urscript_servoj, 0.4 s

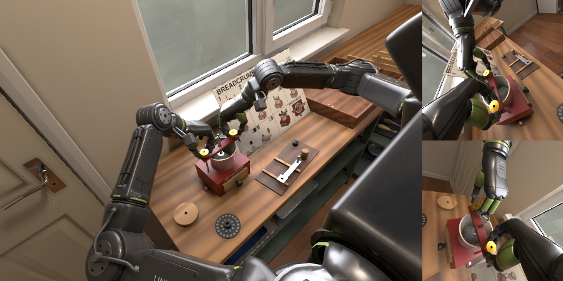R joints 73 36 -66 108 65 -73 26, 493 -59 180, 0 0 -100, 75 66 0, 21, tips 14 28 124, 23 63 125, 6 64 125, -10 42 56, -22 42 51. L joints 71 32 -59 90 93 -78 -33, 494 65 180, 0 0 -100, -9 100 0, 21, tips 15 -29 124, 23 -65 125, 6 -64 124, -10 -42 56, -22 -42 51. Torso joints 425. Base. Camera 63 296 682, 62 -38 -69, -62 -77 -13
servoj([1.2737, 0.6352, -1.1519, 1.8935, 1.1270, -1.2808, 0.4604]) # right
rq_move(199) # right
set_thumb([0.014, 0.028, 0.124]) # right
set_index([0.023, 0.063, 0.125]) # right
set_middle([0.006, 0.064, 0.125]) # right
set_ring([-0.010, 0.042, 0.056]) # right
set_little([-0.022, 0.042, 0.051]) # right
servoj([1.2418, 0.5644, -1.0352, 1.5778, 1.6296, -1.3636, -0.5718]) # left
rq_move(200) # left
set_thumb([0.015, -0.029, 0.124]) # left
set_index([0.023, -0.065, 0.125]) # left
set_middle([0.006, -0.064, 0.124]) # left
set_ring([-0.010, -0.042, 0.056]) # left
set_little([-0.022, -0.042, 0.051]) # left
set_torso([0.425])
set_base([0.000, 0.000, 0.0000])

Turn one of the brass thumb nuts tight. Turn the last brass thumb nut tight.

servoj([1.2946, 0.5216, -1.1980, 1.9599, 0.8350, -1.6043, 1.0968]) # right
rq_move(238) # right
set_thumb([0.016, 0.041, 0.121]) # right
set_index([0.023, 0.060, 0.123]) # right
set_middle([0.006, 0.060, 0.123]) # right
set_ring([-0.010, 0.043, 0.056]) # right
set_little([-0.022, 0.042, 0.050]) # right
servoj([1.3233, 0.3562, -1.0510, 1.1992, 1.8214, -1.7391, -1.3054]) # left
rq_move(240) # left
set_thumb([0.016, -0.041, 0.121]) # left
set_index([0.023, -0.060, 0.123]) # left
set_middle([0.006, -0.060, 0.122]) # left
set_ring([-0.011, -0.042, 0.056]) # left
set_little([-0.021, -0.041, 0.052]) # left
set_base([0.000, 0.000, -0.0001])
